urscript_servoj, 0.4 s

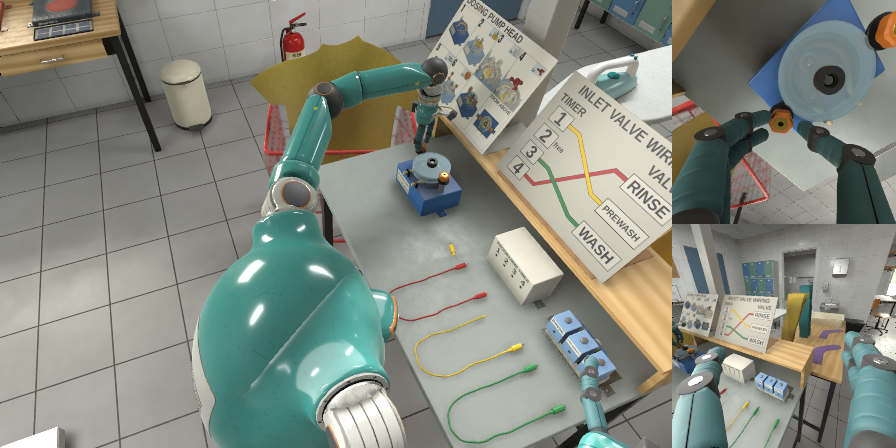R joints 11 63 65 132 99 -66 94, 376 -366 427, 88 47 -7, 48 -88 4, 126, tips 0 -75 146, 12 74 147, -12 74 147. L joints 88 83 -68 68 -83 94 -127, 523 502 150, -1 1 -100, -69 -72 0, 30, tips 0 24 145, 12 -22 146, -12 -25 146. Torso joints 457. Base. Camera -79 -435 1050, 21 61 -76, 94 -34 -1
servoj([0.1886, 1.1058, 1.1285, 2.3038, 1.7218, -1.1496, 1.6371]) # right
rq_move(0) # right
set_thumb([0.000, -0.075, 0.146]) # right
set_index([0.012, 0.074, 0.147]) # right
set_middle([-0.012, 0.074, 0.147]) # right
servoj([1.5438, 1.4485, -1.1809, 1.1952, -1.4409, 1.6376, -2.2198]) # left
rq_move(195) # left
set_thumb([0.000, 0.024, 0.145]) # left
set_index([0.012, -0.022, 0.146]) # left
set_middle([-0.012, -0.025, 0.146]) # left
set_torso([0.457])
set_base([0.000, 0.000, 0.0000])

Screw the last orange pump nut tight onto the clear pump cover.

servoj([1.5120, 1.6229, -1.1223, 1.4091, -1.3381, 1.5788, -2.0174]) # left
rq_move(133) # left
set_thumb([0.000, 0.039, 0.145]) # left
set_index([0.012, -0.038, 0.146]) # left
set_middle([-0.012, -0.038, 0.146]) # left
set_base([0.000, 0.000, -0.0004])
